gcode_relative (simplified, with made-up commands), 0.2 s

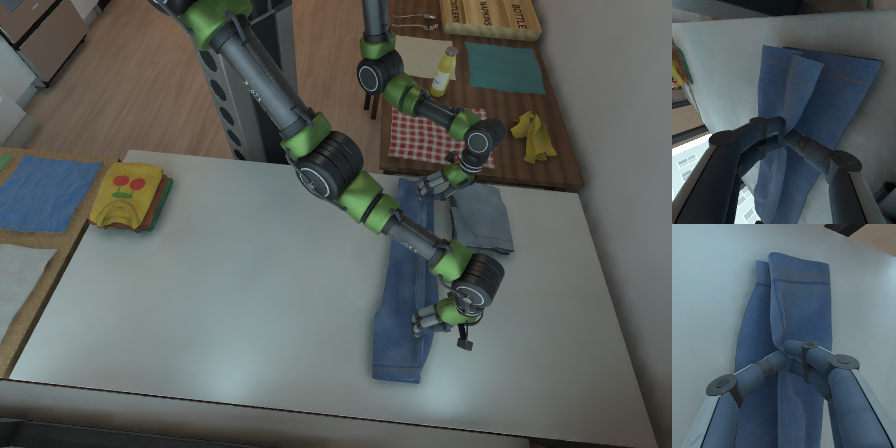R 679 -232 50, -27 -45 -85, -71 -50 49, 0, tips 0 -6 142, 12 8 145, -12 9 145. L 475 87 48, -42 -56 -72, 60 43 -68, 0, tips 0 6 142, 12 -7 144, -12 -8 145. Base. Camera 609 -499 838, -29 38 -88, 76 65 3

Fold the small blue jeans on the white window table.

T1 G91 G1 X1.9 Y0.7 Z-5.7 A-0.2 B0.4 C0.0 S0.0
T2 G91 G1 X3.6 Y2.8 Z-4.2
